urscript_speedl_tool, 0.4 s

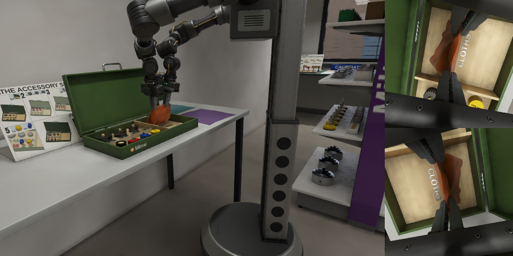R -147 267 1288, -20 98 -4, -80 -14 59, 5. L -199 267 1214, -2 98 21, 80 14 -59, 4. Base. Camera 391, -1 30 95, 100 2 0

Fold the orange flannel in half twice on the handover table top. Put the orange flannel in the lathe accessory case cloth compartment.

speedl(in_tool([-0.001, -0.022, 0.009, -0.02, 0.00, 0.00]), a=5) # right
rq_move(239) # right
speedl(in_tool([-0.003, 0.024, 0.009, 0.03, 0.00, 0.00]), a=5) # left
rq_move(252) # left
set_base([0.000, 0.000, 0.000])
